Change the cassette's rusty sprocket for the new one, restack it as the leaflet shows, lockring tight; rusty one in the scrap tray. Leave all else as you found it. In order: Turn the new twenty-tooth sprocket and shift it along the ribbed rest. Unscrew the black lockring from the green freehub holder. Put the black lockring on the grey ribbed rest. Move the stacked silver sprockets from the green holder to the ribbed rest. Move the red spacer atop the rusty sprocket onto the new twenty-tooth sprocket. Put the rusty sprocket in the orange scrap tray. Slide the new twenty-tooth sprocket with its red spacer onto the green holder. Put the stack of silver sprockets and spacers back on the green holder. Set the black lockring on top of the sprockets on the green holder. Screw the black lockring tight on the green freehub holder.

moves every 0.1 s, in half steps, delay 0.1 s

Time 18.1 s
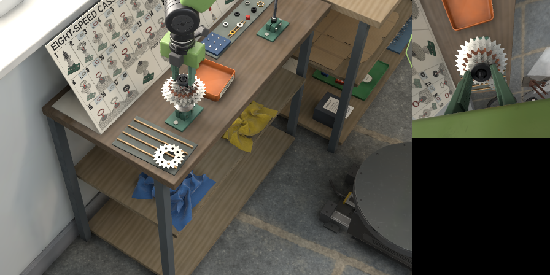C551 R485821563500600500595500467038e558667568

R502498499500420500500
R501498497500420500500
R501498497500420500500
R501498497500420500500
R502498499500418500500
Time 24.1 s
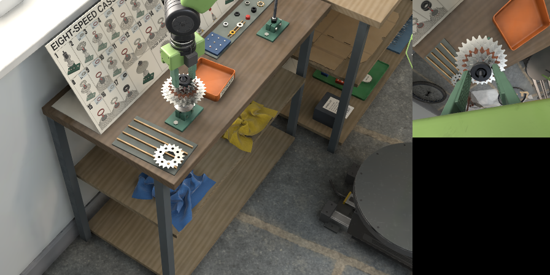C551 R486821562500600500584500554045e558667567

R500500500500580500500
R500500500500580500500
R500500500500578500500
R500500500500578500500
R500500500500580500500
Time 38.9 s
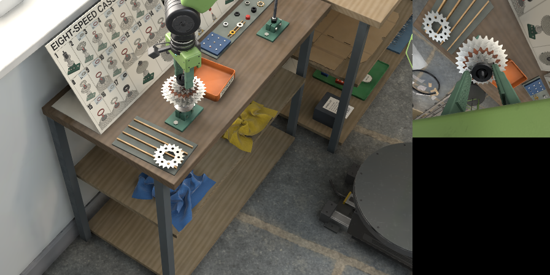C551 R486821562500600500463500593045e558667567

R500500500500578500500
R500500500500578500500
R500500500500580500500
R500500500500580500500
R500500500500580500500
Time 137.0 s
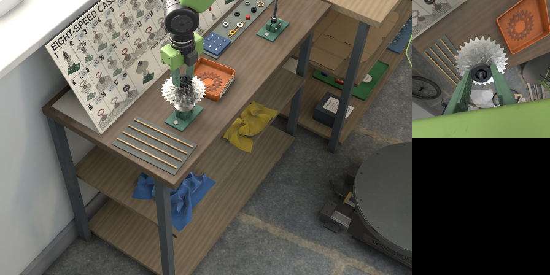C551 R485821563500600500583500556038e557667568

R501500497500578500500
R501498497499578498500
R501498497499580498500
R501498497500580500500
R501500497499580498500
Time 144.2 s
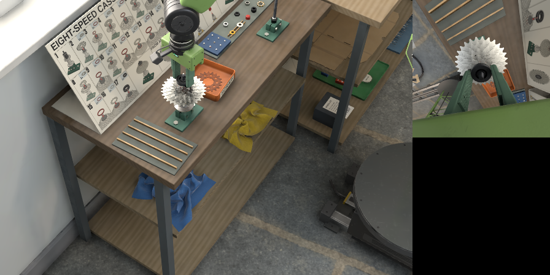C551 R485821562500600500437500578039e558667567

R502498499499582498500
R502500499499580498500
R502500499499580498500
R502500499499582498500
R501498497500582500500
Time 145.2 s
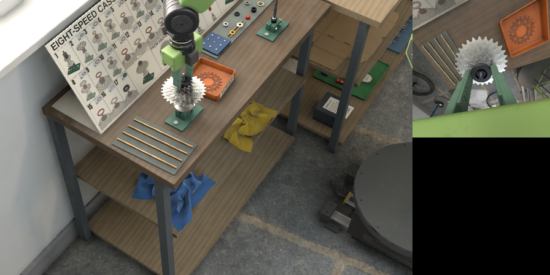C551 R485821563500600500574500567039e557667567

R501498497500530500500
R501498497500528500500
R501498497499526498500
R501498497499526498500
R501498497500526500500
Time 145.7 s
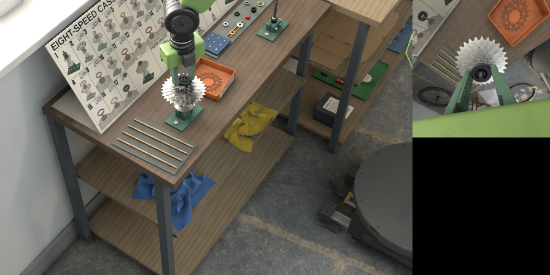C551 R485821563500600500590500544039e557667567

R501498497500526500500
R501498497499544498500
R501498497499566498500
R501498497500570500500
R501498497500548500500
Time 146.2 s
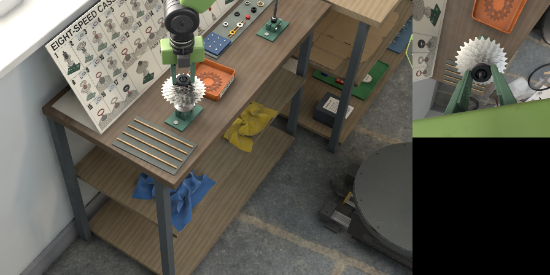C551 R485821563500600500600500504039e557667567

R501498497499526498500
R501498497498516501500
R501500497498514501500
R501498497500514500500
R502498499500512500500
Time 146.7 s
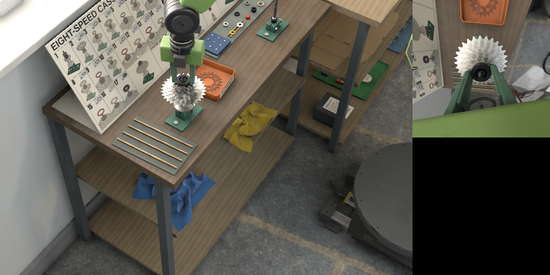C551 R485821562500600500598500480039e557667567

R500498500500512500500
R501498502499514498500
R502500499499514498500
R502500499500512500500
R502500499500512500500
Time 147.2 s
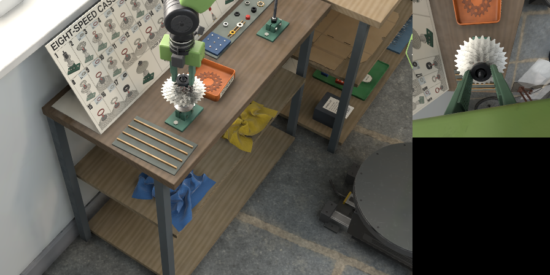C551 R485821562500600499595500470038e557667567

R501500502500514500500
R501500502500524500500
R503500501500532500500
R503498501500528500500
R500500500500488500500
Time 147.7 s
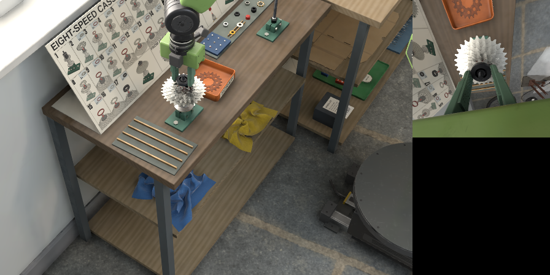C551 R485821562500600499586500450038e558667567

hold
hold
hold
hold
R500500500502506499500
R500500500502514499500
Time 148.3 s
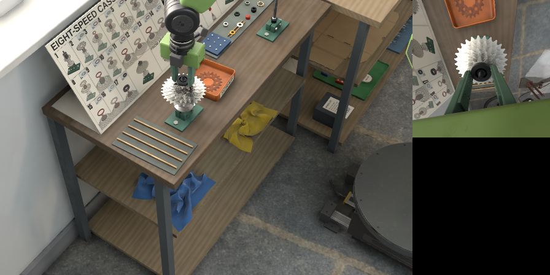C551 R485821562500600499590500457038e557667567

hold
R500500500500506500500
hold
hold
R500500500500502500512
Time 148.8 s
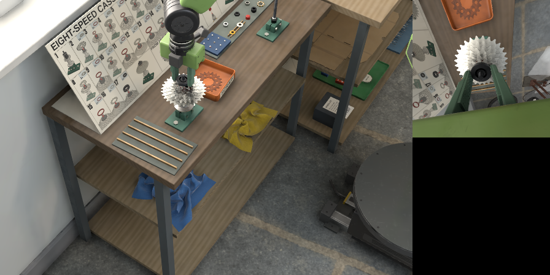C551 R485821562500600500588500452038e557667567

hold
hold
hold
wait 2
R500476500500500500504
R500452500500500500522
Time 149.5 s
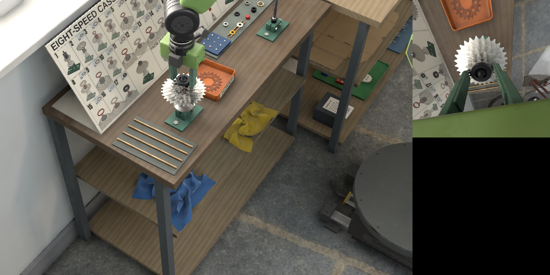C551 R485821562500600500587500451050e558666567

R500440500
R500442500500500500525
R500440500
R502438499500500500524
R500440500
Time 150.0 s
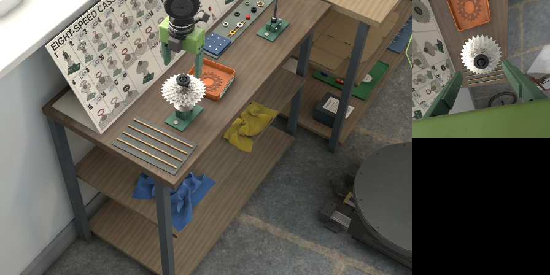C551 R485804562500600500587500451091e567657568

R500444500499500498509
R500458500
R500476500
R500490500
hold
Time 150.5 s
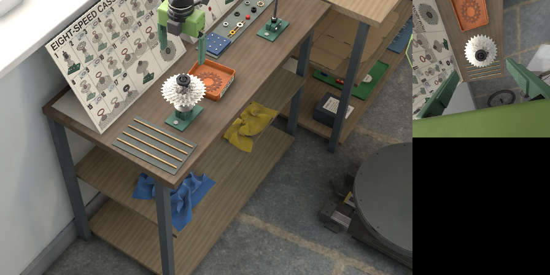C551 R485793562500600500587500451104e572653568

hold
hold
hold
hold
hold
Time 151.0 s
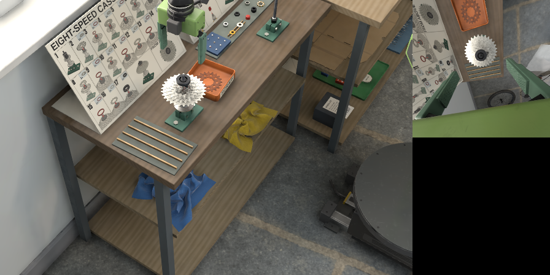C551 R485793562500600500587499451104e572653568

hold
hold
hold
hold
hold
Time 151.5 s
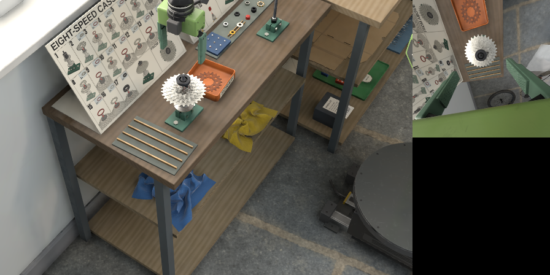C551 R485793562500600500587499451104e572653568

done
